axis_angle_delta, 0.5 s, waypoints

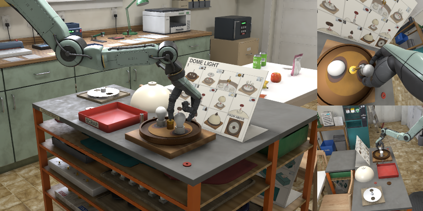R 677 -204 112, -26 1 -97, 97 -2 -26, 37, tips 20 18 149, 20 95 150, 8 52 89, -13 48 79. Base. Camera 147 -1456 606, 32 90 -31, 94 -33 -1

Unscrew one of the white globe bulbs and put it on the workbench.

position: 0.0 -0.1 -0.1; rotation: -0.01 0.00 -1.00 37.0; gripper: 2.7; thumb: 0.0 0.9 -0.1; index: 0.0 -0.9 -0.1; middle: 0.0 0.0 -0.1; ring: 0.0 0.0 0.0
base: 0.0 0.0 0.0
